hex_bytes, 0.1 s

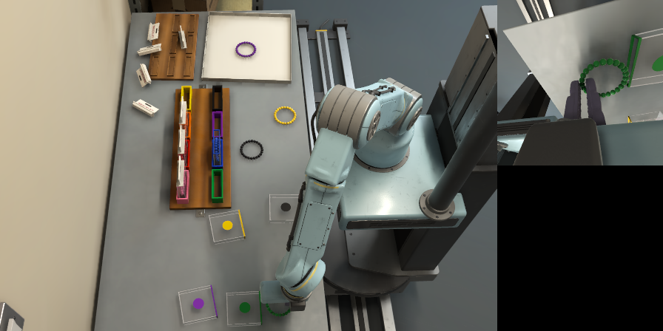R 106 1242 410, 0 100 1, -100 0 -5, 8. Base. Camera 1281, 0 85 53, 100 0 0

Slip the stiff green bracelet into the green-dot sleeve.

80A7FA813800800800FFF800800800
